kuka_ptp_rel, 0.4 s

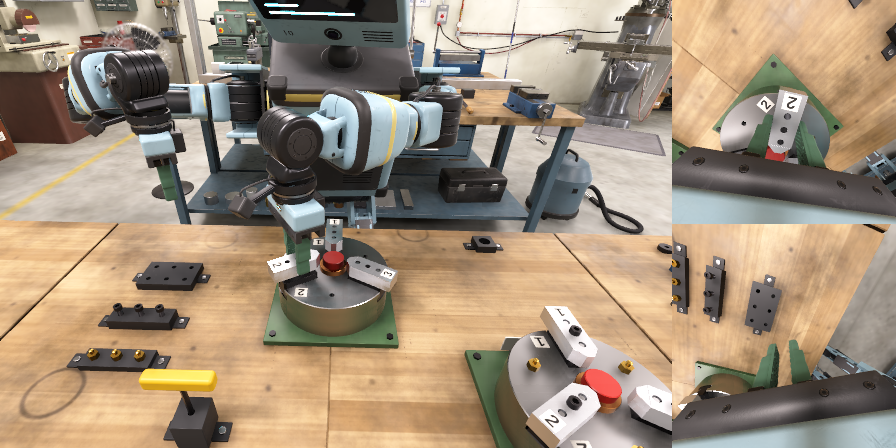R joints 131 71 -80 119 104 -106 -66, 411 -345 171, 0 0 -100, -89 -45 0, 16. L joints 127 -12 -90 48 -83 94 -3, 565 -95 121, 0 1 -100, -89 -45 0, 32. Torso joints 377. Base. Camera 1016 -58 480, -84 5 -54, 5 100 2

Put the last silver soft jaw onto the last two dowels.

L: PTP_REL {A1 -0.83, A2 0.20, A3 -0.45, A4 0.58, A5 -0.40, A6 -0.79, A7 0.29}
L: GRIP(0.0)
